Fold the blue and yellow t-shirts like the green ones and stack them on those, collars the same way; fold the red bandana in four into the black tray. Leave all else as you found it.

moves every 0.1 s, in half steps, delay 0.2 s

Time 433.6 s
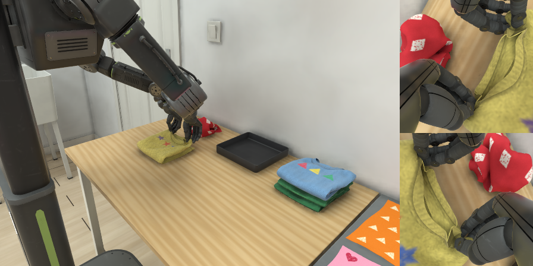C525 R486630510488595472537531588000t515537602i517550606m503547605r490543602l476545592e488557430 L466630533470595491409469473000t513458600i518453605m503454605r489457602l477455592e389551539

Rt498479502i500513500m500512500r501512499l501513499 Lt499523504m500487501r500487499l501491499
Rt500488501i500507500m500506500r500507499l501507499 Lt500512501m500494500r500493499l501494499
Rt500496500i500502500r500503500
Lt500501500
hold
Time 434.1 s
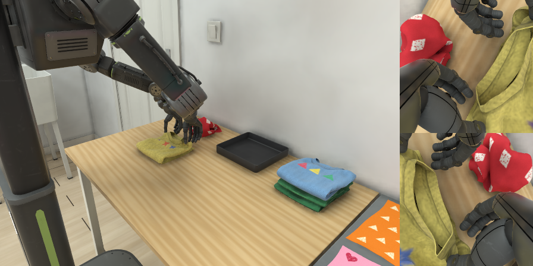C525 R486630510488595472537531588034t512516604i518563605m503562605r490561602l476563592e488557430 L466630533470595491409469473033t512483605i518438605m503437605r489438602l477438592e389551539

Ll500499500
R502500499502500499500 L499498498501500497500
R503498503508500498500 L504498501502500493500
R506498505511500496500 L507498502503500489500
R504498507513500496500 L509498503504500486500
R506498506515500493500 L509498503504500486500
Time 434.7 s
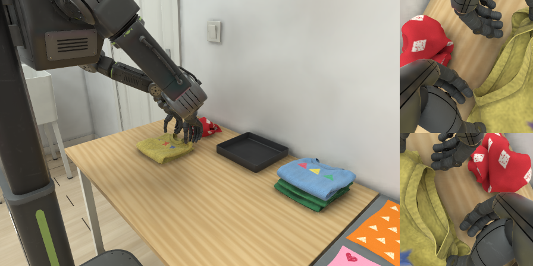C525 R486630511489596473537529588034t513516604i518563606m503563605r489563602l477565591e488557430 L467629533472596492408471473034t512484605i518438605m503437605r489437602l477435592e389551539

R505498509515500493500 L510498505505500484500
R507498508515500493500 L510498505505500484500
R507498508515500495500 L508498506505500484500
R507498508515500495500t500499500i500501500m500501500r500501500l500501500 L508498506505500484500t500501500i500499500m500499500r500499500l500499500
R507498508515500493500 L508500506504500486500
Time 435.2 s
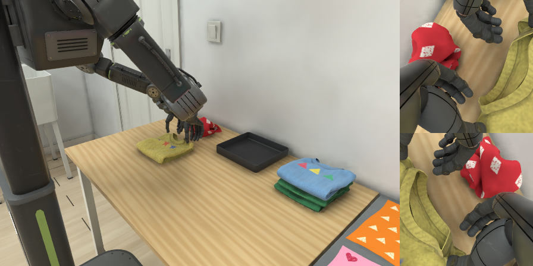C525 R488630513493598482538519591034t513516604i518563606m503563605r489563602l477565591e488558428 L469629534482598495406481473034t512484605i518438605m503437605r489437602l477435592e386552538

R507498508515500493500t500498500i500502500m500502500r500502500l500502500 L508498506504500486500t500502500i500498500m500498500r500498500l500498500
R506498506515500493500r500502500 L510498505504500486500
R508498506515500495500t500497500i500502500m500502500r500503500l500503500 L508498506505500484500t500503500i500497500m500497500r500497500l500497500
R506498506515500495500t500498500i500502500m500502500 L508498506505500484500t500502500m500498500r500498500l500498500
R506498506515500493500t500497500i500503500m500503500r500503500l500503500 L508498504505500484500t500503500i500497500m500497500r500497500l500498500
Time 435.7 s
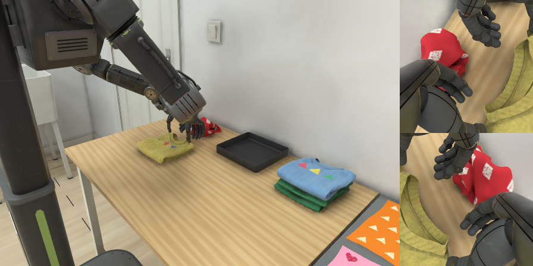C525 R489629515497600491539510592037t513514604i518564606m503564605r489565602l477566591e487559426 L471629536491600497404490472037t512486605i518436605m503436605r489435602l477434592e384553538

R507498508515500493500i500502500m500502500 L508498506504500486500
R507498508515500493500t500497500i500502500m500502500r500502500l500502500 L508498506504500486500t500502500i500498500m500498500r500498500l500498500
R507498508515500495500t500498500 L508500506504500486500
R506500505513500496500i500501500r500501500 L508498504505500488500
L504498501503500491500
